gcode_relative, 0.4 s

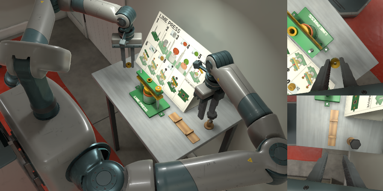R 569 -154 188, 0 0 -100, 99 -15 0, 43. L 529 291 146, 0 0 -100, -78 63 0, 26. Base. Camera -43 -534 1078, 41 51 -76, 77 -63 -1

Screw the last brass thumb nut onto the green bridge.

T1 G91 G1 X0.0 Y-0.4 Z-0.2
T2 G91 G1 X13.3 Y-52.5 Z23.9 A0.2 B0.1 C22.6 S0.0
